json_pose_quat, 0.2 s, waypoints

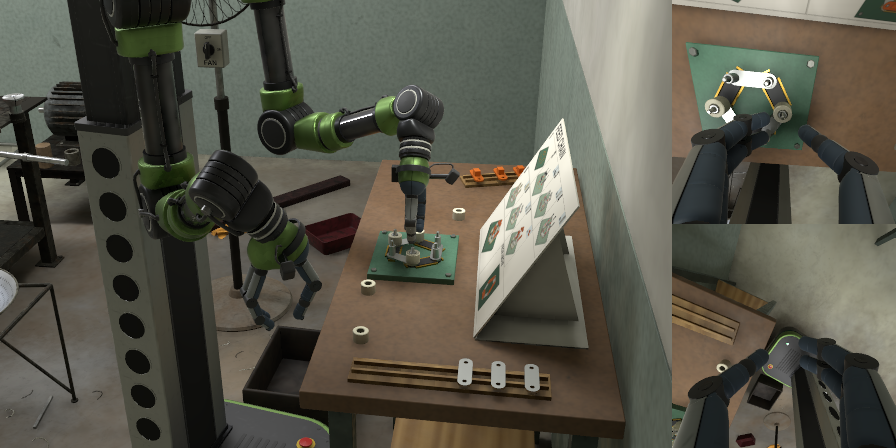R 361 -386 148, 0 0 -100, -77 -64 0, 33, tips 0 -26 145, 12 24 146, -12 24 146. L 443 50 94, 0 0 -100, 17 -98 0, 31, tips 0 25 145, 12 -23 147, -12 -24 146. Base. Camera 825 -1350 820, -32 84 -44, 94 35 -3
{"right": {"position": [0.361, -0.386, 0.148], "rotation": [0.001, 0.906, -0.424, 0.002], "gripper": 0.033, "thumb": [0.000, -0.026, 0.145], "index": [0.012, 0.024, 0.146], "middle": [-0.012, 0.024, 0.146]}, "left": {"position": [0.443, 0.050, 0.094], "rotation": [0.002, 0.996, 0.087, -0.002], "gripper": 0.031, "thumb": [0.000, 0.025, 0.145], "index": [0.012, -0.023, 0.147], "middle": [-0.012, -0.024, 0.146]}, "base": [0.000, 0.000, 0.000]}

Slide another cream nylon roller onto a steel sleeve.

{"right": {"position": [0.360, -0.386, 0.191], "rotation": [0.000, 0.906, -0.423, 0.001], "gripper": 0.032, "thumb": [0.000, -0.024, 0.145]}, "left": {"position": [0.443, 0.051, 0.136], "rotation": [0.002, 0.996, 0.087, -0.005], "thumb": [0.000, 0.024, 0.145], "index": [0.012, -0.024, 0.147]}}
